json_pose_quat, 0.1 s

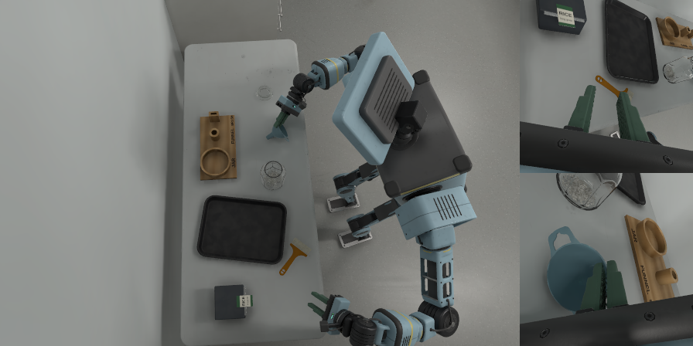R 396 -332 91, 68 53 -51, 66 -12 74, 4. L 477 396 227, 44 -60 -67, -52 -78 35, 28. Base. Camera 649 393 1562, -8 -34 -94, -97 25 -1
{"right": {"position": [0.396, -0.332, 0.091], "rotation": [0.095, 0.570, 0.658, 0.484], "gripper": 0.004}, "left": {"position": [0.477, 0.396, 0.227], "rotation": [0.265, 0.891, -0.202, 0.309], "gripper": 0.028}, "base": [0.000, 0.000, 0.000]}

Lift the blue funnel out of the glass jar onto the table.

{"right": {"position": [0.393, -0.332, 0.077], "rotation": [0.101, 0.563, 0.661, 0.486], "gripper": 0.000}, "left": {"position": [0.478, 0.396, 0.227]}}
